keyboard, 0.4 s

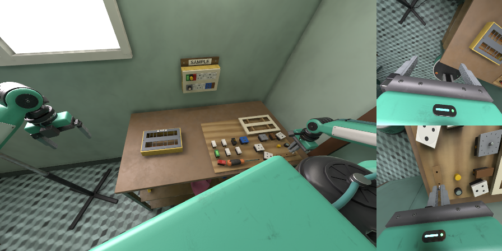R 594 634 373, 0 100 0, -14 0 99, 8. L -469 419 288, 0 100 0, 91 0 41, 110. Base. Head -24 49. Camera 714, 0 75 66, 100 0 0

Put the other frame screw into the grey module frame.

R> a84 r21 w8 x1
